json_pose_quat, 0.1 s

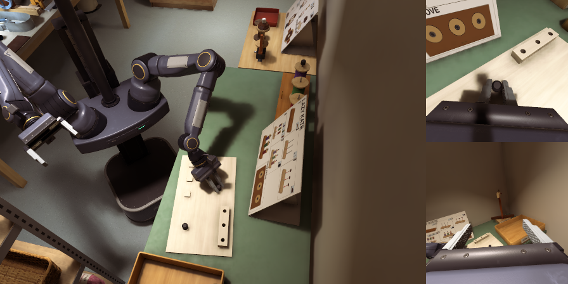R 432 -220 399, 94 32 -7, 32 -94 -9, 110. L 635 193 25, 64 15 -75, 22 -98 0, 21. Camera 1125 -69 1089, -52 28 -81, 54 84 -6
{"right": {"position": [0.432, -0.220, 0.399], "rotation": [0.141, -0.727, -0.088, -0.666], "gripper": 0.110}, "left": {"position": [0.635, 0.193, 0.025], "rotation": [0.041, -0.931, -0.103, -0.349], "gripper": 0.021}}

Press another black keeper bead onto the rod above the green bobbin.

{"right": {"rotation": [0.141, -0.727, -0.089, -0.667]}, "left": {"position": [0.636, 0.194, 0.028], "gripper": 0.000}}
